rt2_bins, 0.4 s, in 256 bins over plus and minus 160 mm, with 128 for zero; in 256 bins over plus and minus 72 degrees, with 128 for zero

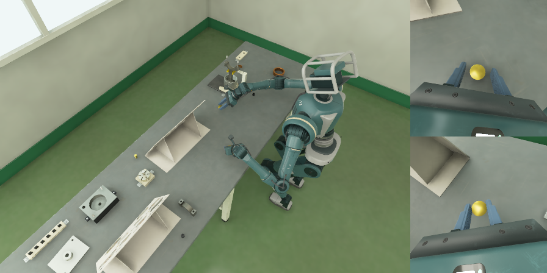R 588 164 75, 52 44 -73, 65 -76 0, 33. L 370 384 29, 53 -43 -73, -64 -77 -1, 56. Base. Camera -46 1217 1409, 35 -47 -81, -82 -58 -1

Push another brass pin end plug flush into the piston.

0 128 128 128 128 128 128 197 128 128 128 128 128 128 193 128 128 128
